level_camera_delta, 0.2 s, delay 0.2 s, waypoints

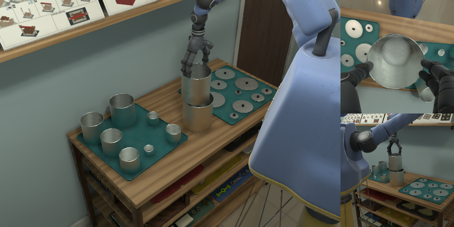R 121 876 1448, -1 100 0, -69 -1 -72, 112, tips 0 -69 177, 15 65 179, -15 65 179. Base. Camera 2081, 0 63 78, 100 1 0

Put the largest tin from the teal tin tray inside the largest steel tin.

R517513507499499499485t500534499i500474500m500474500
